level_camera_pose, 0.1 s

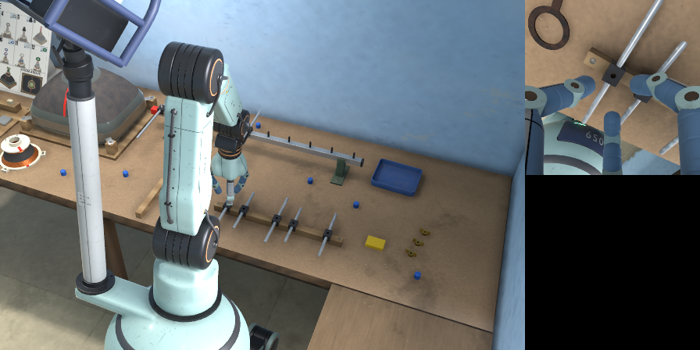R -89 1115 1140, -6 100 3, 92 7 -38, 38, tips 0 -27 146, 24 13 146, -24 13 146. Base. Camera 1915, 0 68 74, 100 0 0
R478779535494600503592507462038t500500500i500500500m500500500 B500500500

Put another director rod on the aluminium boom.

Rt500499500
